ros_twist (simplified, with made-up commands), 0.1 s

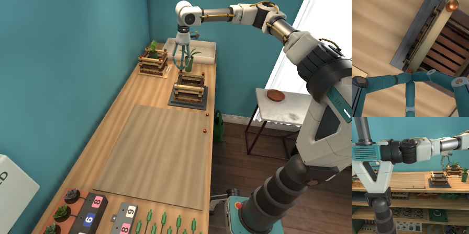R 513 -562 152, 0 0 -100, 7 100 0, 1, tips 0 -5 200, 6 4 200, -7 4 199. Base. Camera 461 407 721, 5 -70 -71, -99 -10 3

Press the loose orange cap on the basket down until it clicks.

twist: {linear: {x: 0.000, y: 0.001, z: -0.033}, angular: {x: 0.00, y: 0.00, z: 0.00}}
gripper: {position: 0.000}
thumb: {thumb_x: 0.000, thumb_y: 0.000, thumb_z: 0.000}
index: {index_x: -0.012, index_y: -0.007, index_z: 0.003}
middle: {middle_x: 0.015, middle_y: -0.003, middle_z: -0.002}
cmd_vel: {linear: {x: 0.000, y: 0.000}, angular: {z: 0.00}}
